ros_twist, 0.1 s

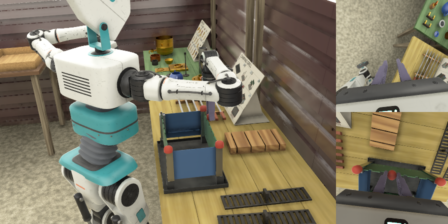R 367 -315 212, 0 0 -100, -69 -72 0, 33. L 406 341 273, 24 0 -97, 95 -20 24, 34. Base. Camera -834 -1138 920, 68 60 -43, 64 -76 -6

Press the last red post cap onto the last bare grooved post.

right_twist: {linear: {x: -0.053, y: 0.270, z: 0.009}, angular: {x: 0.00, y: 0.00, z: 0.00}}
right_gripper: {position: 0.000}
left_twist: {linear: {x: 0.000, y: 0.000, z: 0.000}, angular: {x: 0.00, y: 0.00, z: 0.00}}
left_gripper: {position: 0.034}
cmd_vel: {linear: {x: 0.000, y: 0.000}, angular: {z: 0.00}}
